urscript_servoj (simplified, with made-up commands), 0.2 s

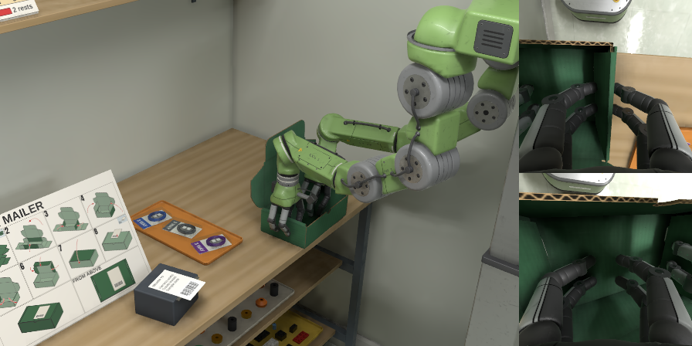R joints -7 3 34 48 51 -100 -55, 516 -56 24, -1 34 -94, -2 94 34, 28, tips 18 -21 146, 18 23 146, -18 23 147, -18 -22 147. L joints -14 -3 45 46 35 -107 -39, 501 89 39, 0 -1 -100, -4 100 -1, 18, tips 18 15 144, 18 -19 145, -18 -19 146, -18 15 144. Torso joints 797. Base. Camera -438 1439 1091, 54 -70 -47, -78 -62 3
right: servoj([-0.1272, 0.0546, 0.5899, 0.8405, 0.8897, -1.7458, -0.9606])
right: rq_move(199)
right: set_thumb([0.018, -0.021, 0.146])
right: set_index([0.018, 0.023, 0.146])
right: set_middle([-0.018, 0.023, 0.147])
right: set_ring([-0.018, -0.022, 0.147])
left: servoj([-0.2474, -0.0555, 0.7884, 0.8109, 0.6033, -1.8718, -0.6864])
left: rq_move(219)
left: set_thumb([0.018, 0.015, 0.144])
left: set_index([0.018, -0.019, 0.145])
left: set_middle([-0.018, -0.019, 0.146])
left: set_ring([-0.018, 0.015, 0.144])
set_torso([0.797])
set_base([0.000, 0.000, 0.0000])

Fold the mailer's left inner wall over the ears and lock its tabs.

right: servoj([-0.1255, 0.0575, 0.5755, 0.8346, 0.8848, -1.7296, -0.9768])
right: rq_move(178)
right: set_thumb([0.018, -0.031, 0.149])
right: set_middle([-0.018, 0.023, 0.146])
right: set_ring([-0.018, -0.026, 0.148])
left: servoj([-0.2462, -0.0534, 0.7914, 0.8096, 0.6046, -1.8784, -0.6847])
left: rq_move(253)
left: set_thumb([0.018, 0.010, 0.143])
left: set_index([0.018, -0.007, 0.141])
left: set_middle([-0.018, -0.005, 0.141])
left: set_ring([-0.018, 0.005, 0.141])
